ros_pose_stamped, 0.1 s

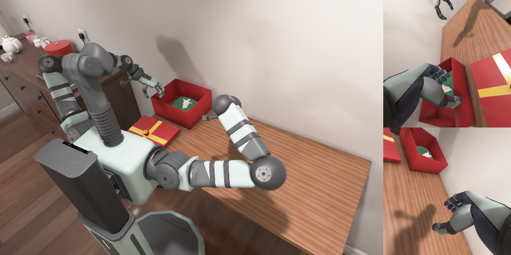R 372 -271 190, 0 1 -100, 94 35 0, 49, tips 12 9 105, 18 70 105, 3 70 105, -11 70 102. L 435 140 188, 1 0 -100, -38 92 0, 52, tips 13 -7 104, 18 -72 105, 3 -72 105, -11 -73 102. Base. Camera -293 -563 863, 60 42 -67, 49 -87 -11
right_pose: {position: {x: 0.3720, y: -0.2708, z: 0.1901}, orientation: {x: -0.571, y: -0.821, z: -0.003, w: 0.002}}
right_gripper: {position: 0.0487}
right_thumb: {thumb_x: 0.0124, thumb_y: 0.0087, thumb_z: 0.1046}
right_index: {index_x: 0.0176, index_y: 0.0697, index_z: 0.1053}
right_middle: {middle_x: 0.0031, middle_y: 0.0702, middle_z: 0.1050}
right_ring: {ring_x: -0.0106, ring_y: 0.0702, ring_z: 0.1019}
left_pose: {position: {x: 0.4347, y: 0.1404, z: 0.1883}, orientation: {x: -0.194, y: 0.981, z: 0.001, w: 0.006}}
left_gripper: {position: 0.0524}
left_thumb: {thumb_x: 0.0127, thumb_y: -0.0072, thumb_z: 0.1043}
left_index: {index_x: 0.0177, index_y: -0.0725, index_z: 0.1055}
left_middle: {middle_x: 0.0033, middle_y: -0.0720, middle_z: 0.1052}
left_ring: {ring_x: -0.0106, ring_y: -0.0727, ring_z: 0.1021}
base: {forward: 0.0000, left: 0.0000, turn_left: 0.000}

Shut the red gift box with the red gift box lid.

right_pose: {position: {x: 0.3720, y: -0.2711, z: 0.1900}, orientation: {x: -0.571, y: -0.821, z: -0.003, w: 0.002}}
right_gripper: {position: 0.0491}
right_thumb: {thumb_x: 0.0127, thumb_y: 0.0079, thumb_z: 0.1047}
right_index: {index_x: 0.0176, index_y: 0.0696, index_z: 0.1053}
right_middle: {middle_x: 0.0030, middle_y: 0.0703, middle_z: 0.1050}
right_ring: {ring_x: -0.0106, ring_y: 0.0703, ring_z: 0.1018}
left_pose: {position: {x: 0.4171, y: 0.1415, z: 0.1814}, orientation: {x: -0.149, y: 0.989, z: 0.001, w: 0.003}}
left_gripper: {position: 0.0520}
left_thumb: {thumb_x: 0.0128, thumb_y: -0.0069, thumb_z: 0.1043}
left_index: {index_x: 0.0178, index_y: -0.0724, index_z: 0.1055}
left_middle: {middle_x: 0.0032, middle_y: -0.0718, middle_z: 0.1051}
left_ring: {ring_x: -0.0107, ring_y: -0.0725, ring_z: 0.1021}
base: {forward: -0.0001, left: 0.0000, turn_left: 0.000}
